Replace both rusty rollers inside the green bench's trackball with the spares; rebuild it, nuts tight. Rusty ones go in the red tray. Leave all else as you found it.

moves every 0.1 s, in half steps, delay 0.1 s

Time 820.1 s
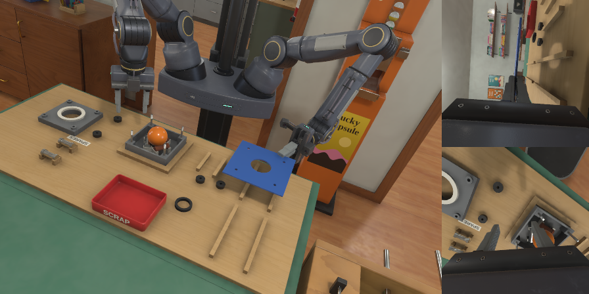C536 R460634458500600500597500524069e428544525 L565634431433500426500600500004e630564497

R586500452498512498504e539526436
R566500465500508498500e530524451
R543500476500506500500e524516467
R518500491
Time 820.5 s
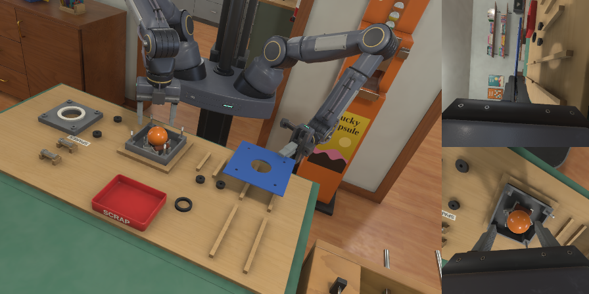C536 R478634449500600501599500517075e437548512 L565634431433500426500600500004e630564497

hold
R498498502
hold
hold
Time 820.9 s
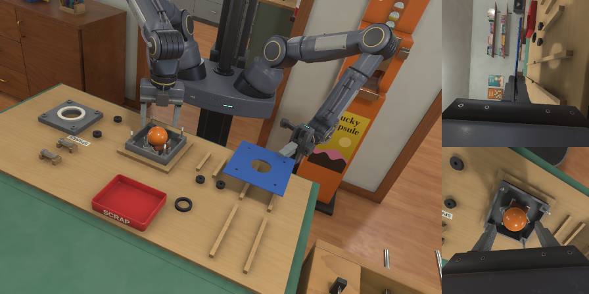C536 R479634448500600500599500516075e439549510 L565634431433500426500600500004e630564497

hold
R498498502
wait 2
R498518504
R496538506
R498546506
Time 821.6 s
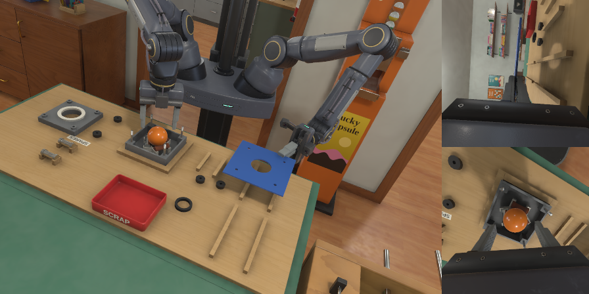C536 R479637448500600500599500516075e439550510 L565634431433500426500600500004e630564497

R500542502
R498530502
R498514502
R500504502
